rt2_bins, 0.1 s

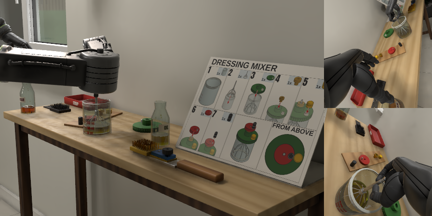R 540 -48 124, 5 5 -100, 64 77 7, 2, tips 15 27 90, 16 46 92, 5 38 53, -9 36 47, -18 35 42. L 447 320 212, 6 -7 -100, -71 70 -9, 77, tips 13 5 104, 18 -84 106, 3 -84 105, -11 -84 102, -23 -81 89. Base. Camera -256 -1255 394, 65 73 -21, 74 -67 1

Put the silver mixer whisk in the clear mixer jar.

0 128 128 128 128 128 128 223 128 125 128 127 132 128 128 128 129 128 127 129 128 128 129 128 128 128 128 128 128 11 128 128 128 128 128 128 128 128 128 128 128 128 128 128 128 128 128 128
